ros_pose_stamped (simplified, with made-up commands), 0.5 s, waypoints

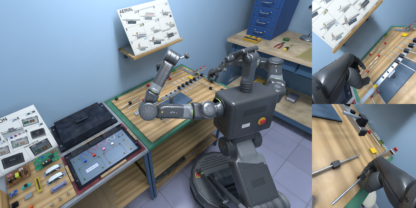R 569 -124 836, 0 0 -100, 63 78 1, 11, tips 15 28 124, 16 65 125, 7 44 69, -10 41 61, -21 40 55. L 360 360 1122, 10 0 -99, -99 -10 -10, 15, tips 15 -26 124, 16 -68 125, 6 -44 74, -10 -40 66, -22 -40 60. Base. Camera -572 654 1739, 73 -17 -66, -28 -96 -6
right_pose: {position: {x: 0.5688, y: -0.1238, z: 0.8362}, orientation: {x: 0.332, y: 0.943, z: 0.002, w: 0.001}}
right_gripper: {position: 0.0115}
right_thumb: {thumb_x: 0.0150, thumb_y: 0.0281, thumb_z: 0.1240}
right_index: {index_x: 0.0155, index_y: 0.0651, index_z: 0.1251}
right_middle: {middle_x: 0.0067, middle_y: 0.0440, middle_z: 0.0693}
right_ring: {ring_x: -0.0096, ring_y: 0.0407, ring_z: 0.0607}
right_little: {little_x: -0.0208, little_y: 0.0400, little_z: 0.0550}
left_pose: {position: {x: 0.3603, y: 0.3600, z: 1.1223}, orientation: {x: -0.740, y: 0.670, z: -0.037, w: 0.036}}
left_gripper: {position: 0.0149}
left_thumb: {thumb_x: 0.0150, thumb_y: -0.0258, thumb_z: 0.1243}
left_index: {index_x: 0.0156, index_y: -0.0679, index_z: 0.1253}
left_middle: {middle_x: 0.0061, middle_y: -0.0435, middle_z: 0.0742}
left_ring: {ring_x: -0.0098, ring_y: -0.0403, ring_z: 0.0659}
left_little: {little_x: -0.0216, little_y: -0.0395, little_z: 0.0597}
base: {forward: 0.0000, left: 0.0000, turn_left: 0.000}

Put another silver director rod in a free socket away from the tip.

right_pose: {position: {x: 0.5610, y: -0.1310, z: 0.8913}, orientation: {x: 0.373, y: 0.928, z: 0.001, w: 0.000}}
right_gripper: {position: 0.0000}
right_thumb: {thumb_x: 0.0161, thumb_y: 0.0408, thumb_z: 0.1210}
right_index: {index_x: 0.0173, index_y: 0.0534, index_z: 0.1217}
right_middle: {middle_x: 0.0068, middle_y: 0.0441, middle_z: 0.0644}
right_ring: {ring_x: -0.0105, ring_y: 0.0416, ring_z: 0.0570}
right_little: {little_x: -0.0211, little_y: 0.0408, little_z: 0.0519}
left_gripper: {position: 0.0148}
left_thumb: {thumb_x: 0.0151, thumb_y: -0.0256, thumb_z: 0.1243}
left_index: {index_x: 0.0155, index_y: -0.0681, index_z: 0.1253}
left_middle: {middle_x: 0.0061, middle_y: -0.0434, middle_z: 0.0739}
left_ring: {ring_x: -0.0099, ring_y: -0.0404, ring_z: 0.0652}
left_little: {little_x: -0.0214, little_y: -0.0395, little_z: 0.0597}
